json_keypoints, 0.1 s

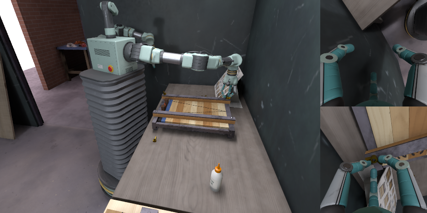R 380 -700 133, 0 0 -100, 43 90 0, 23, tips 0 -16 146, 24 7 147, -16 9 146. L 548 33 220, 23 -8 -97, -93 -31 -20, 100, tips 0 58 147, 51 -29 146, -50 -29 147. Base. Camera -790 -963 663, 71 51 -48, 57 -82 -3
{"right": {"points": [380.1, -699.8, 252.6, 371.0, -719.2, 132.6, 389.4, -680.4, 132.6], "thumb": [0.0, -15.7, 145.5], "index": [23.6, 7.0, 147.2], "middle": [-15.6, 9.3, 146.2]}, "left": {"points": [520.2, 42.2, 336.5, 491.9, 14.6, 208.3, 603.7, 51.2, 231.8], "thumb": [0.0, 57.5, 146.6], "index": [50.7, -29.2, 146.5], "middle": [-50.0, -29.0, 146.6]}, "base": [0.0, 0.0, 0.000]}

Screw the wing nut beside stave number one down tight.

{"right": {"points": [376.8, -699.5, 251.7, 367.7, -717.6, 131.7, 385.8, -681.0, 131.7], "thumb": [0.0, -18.0, 146.4], "index": [15.5, 9.8, 145.8], "middle": [-15.0, 8.8, 145.4]}, "left": {"points": [519.4, 42.4, 336.9, 491.2, 14.8, 208.6, 603.0, 51.5, 232.3], "thumb": [0.0, 57.7, 146.2], "index": [50.9, -29.1, 146.2], "middle": [-50.6, -29.1, 146.5]}, "base": [-0.1, 0.0, 0.000]}
